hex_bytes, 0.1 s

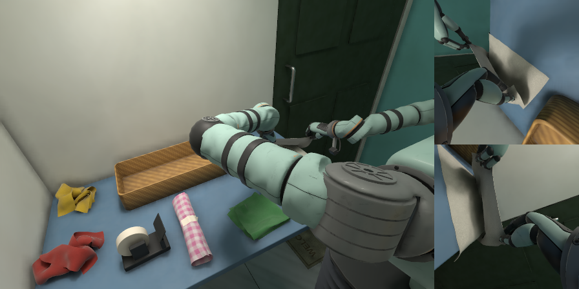R 340 519 775, 4 86 51, -64 -37 67, 0, tips 15 42 103, 18 50 105, 4 42 105. L 124 520 748, -49 76 43, -87 -37 -32, 0, tips 12 -35 105, 15 -44 106, 3 -43 106. Base. Camera 1370, -5 56 83, 100 8 0

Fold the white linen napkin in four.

82D7BB81D7BC7FA823FFF8008008008008008008008008008497EE81B7BC7E6801FF9800800800800800800800800800800800800
